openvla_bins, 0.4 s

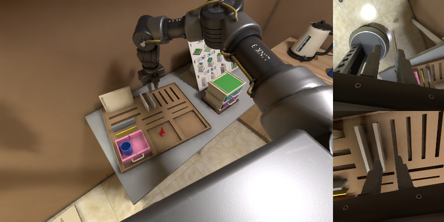R -66 -112 739, 0 54 84, 84 -45 29, 23. L -495 116 282, 0 61 79, 9 -79 60, 26. Base. Camera 642, 0 -61 -79

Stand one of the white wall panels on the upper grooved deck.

119 146 143 114 135 137 53 128 128 128 128 128 128 60 128 128 128
